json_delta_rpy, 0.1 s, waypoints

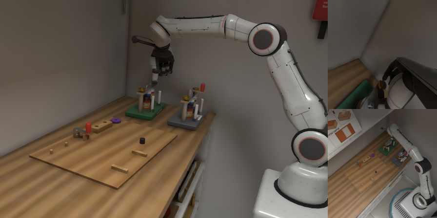R 742 -224 975, 0 -1 -100, 38 -92 1, 19, tips 23 38 154, 24 93 156, 9 61 96, -14 57 84, -31 58 77. Base. Camera 168 930 1276, 39 -87 -31, -90 -43 9

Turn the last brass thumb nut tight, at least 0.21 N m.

{"arm": {"position": {"x": -0.4, "y": -0.4, "z": 0.0}, "rotation": {"roll": 0.0, "pitch": 0.1, "yaw": 7.1}, "thumb": {"thumb_x": 0.6, "thumb_y": 1.1, "thumb_z": 0.3}, "index": {"index_x": -0.2, "index_y": -0.6, "index_z": -0.1}, "middle": {"middle_x": 0.0, "middle_y": 0.0, "middle_z": 7.9}, "ring": {"ring_x": -0.1, "ring_y": -0.3, "ring_z": 5.7}, "little": {"little_x": 1.0, "little_y": -1.6, "little_z": 5.7}}, "base": {"forward": 0.0, "left": 0.1, "turn_left": 0.0}}
